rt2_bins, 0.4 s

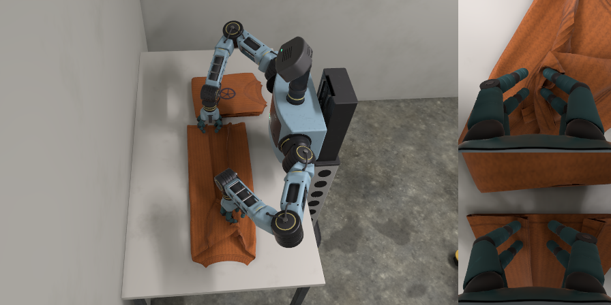R 365 -192 25, 1 0 -100, -100 0 -1, 40, tips 19 -28 131, 19 28 131, -19 28 131, -19 -28 131. L 285 281 38, -19 11 -98, 85 52 -10, 21, tips 19 20 130, 19 -17 131, -19 -17 130, -19 18 130. Base. Camera 417 1075 1492, -7 -60 -79, -100 8 3

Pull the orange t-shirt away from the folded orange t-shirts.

0 132 126 145 128 129 139 163 128 128 128 128 128 128 128 128 128 128 128 128 131 121 146 119 117 114 205 128 128 129 128 128 128 128 128 128 128 128 128 128 128 128
